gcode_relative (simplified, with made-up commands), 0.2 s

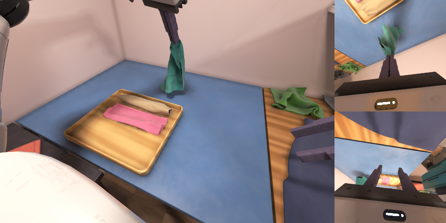R 457 -116 136, -7 61 -79, -99 -12 0, 60. L 617 311 259, 50 -2 -86, 18 98 8, 2. Base. Head 32 42. Camera 141 44 398, 63 39 -67, 53 -85 0

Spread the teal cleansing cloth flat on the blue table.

T2 G91 G1 X0.6 Y-24.5 Z25.1 A2.4 B-1.6 C-7.1 S3.1
